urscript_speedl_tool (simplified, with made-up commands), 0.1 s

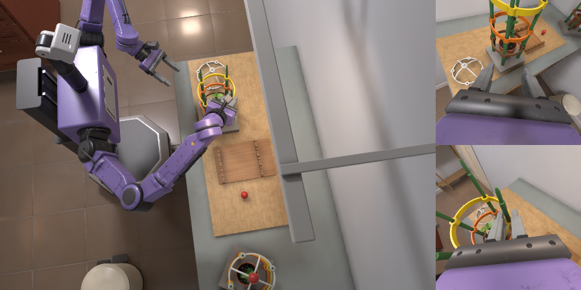R 25 1191 544, 37 55 75, 90 0 -45, 17. L -199 1248 669, 71 58 -39, -48 0 -88, 60. Base. Camera 1477, -2 95 30, 100 2 0

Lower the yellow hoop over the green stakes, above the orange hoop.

right: speedl(in_tool([0.000, 0.000, 0.000, 0.00, 0.00, 0.00]), a=5)
right: rq_move(181)
left: speedl(in_tool([0.000, 0.000, 0.000, 0.00, 0.00, 0.00]), a=5)
left: rq_move(92)
set_base([0.000, 0.000, 0.00])
